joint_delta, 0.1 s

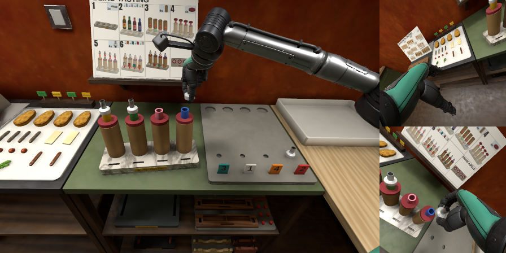R joints 99 53 -83 100 63 -78 58, 584 -224 267, 0 1 -100, 98 -17 0, 22, tips 14 29 124, 24 66 125, 5 65 125, -10 43 56, -22 42 50. L joints 79 99 -66 126 77 -62 32, 431 369 242, 0 0 -100, -100 0 0, 96, tips 15 12 123, 21 -106 124, 4 -106 125, -13 -107 122, -28 -104 102. Torso joints 272. Base. Head -22 33. Camera 125 -33 538, 72 -31 -62, -37 -93 4

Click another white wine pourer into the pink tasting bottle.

R502412506440491488517485t504535485i496480493m500482492r500500500l500500500 B500500500 E501499
